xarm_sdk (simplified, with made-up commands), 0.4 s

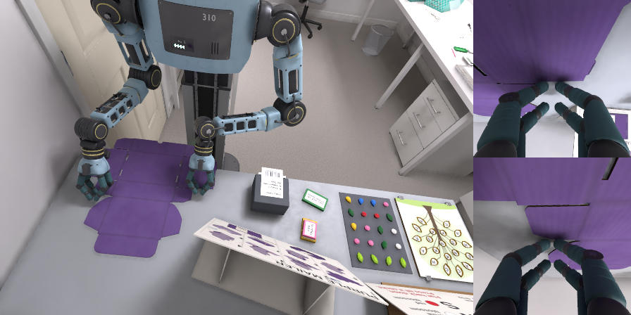R 446 -288 805, 56 0 -83, 0 100 0, 4, tips 18 -10 131, 19 10 131, -19 10 131, -19 -10 132. L 380 46 805, 55 0 -83, 0 100 0, 8, tips 18 12 131, 19 -13 131, -19 -12 131, -19 12 131. Base. Camera 792 129 1582, -59 4 -81, -8 99 10
right.set_servo_cartesian([445.9, -287.7, 805.2, -179.8, 34.2, -179.9])
right.set_gripper_position(28)
right.move_thumb(18.4, -10.1, 130.9)
right.move_index(18.6, 9.8, 130.5)
right.move_middle(-18.6, 10.2, 131.1)
right.move_ring(-18.6, -9.7, 131.5)
left.set_servo_cartesian([380.3, 46.1, 805.4, -180.0, 33.6, 179.9])
left.set_gripper_position(62)
left.move_thumb(18.3, 11.7, 130.9)
left.move_index(18.6, -12.7, 131.0)
left.move_middle(-18.6, -12.0, 130.7)
left.move_ring(-18.6, 11.9, 130.8)
base.move(0.0, 0.0, 0.0)

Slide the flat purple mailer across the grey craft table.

right.set_servo_cartesian([445.3, -288.0, 822.4, -179.7, 34.1, -179.8])
right.set_gripper_position(35)
right.move_thumb(18.4, -10.0, 131.4)
right.move_index(18.6, 10.9, 131.0)
right.move_middle(-18.6, 9.9, 131.3)
left.set_servo_cartesian([380.0, 46.1, 823.3, -180.1, 33.6, 179.7])
left.set_gripper_position(48)
left.move_index(18.6, -11.1, 130.9)
left.move_middle(-18.6, -12.3, 130.7)
left.move_ring(-18.6, 11.7, 130.5)
base.move(-0.1, 0.2, 0.0)
